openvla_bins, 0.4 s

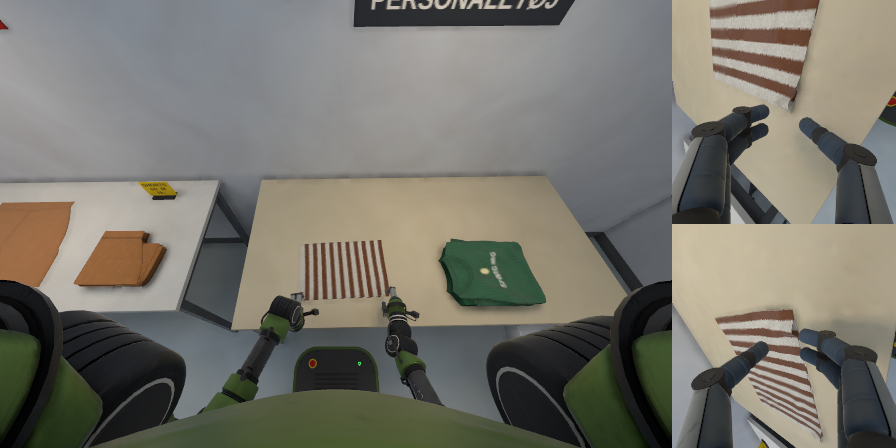R 208 298 940, -1 -4 100, -13 99 4, 33, tips 0 -26 146, 12 25 147, -12 25 147. L -142 316 930, 0 -6 100, 14 99 6, 33, tips 0 26 146, 12 -24 147, -12 -24 147. Base. Head 0 57. Camera 1829, 0 -54 -84

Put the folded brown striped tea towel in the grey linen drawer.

128 128 128 128 128 128 68 128 128 128 128 128 128 128 128 128 128 128 128 128 128 128 66 128 128 128 128 128 128 128 128 128 128 128 128 128 128
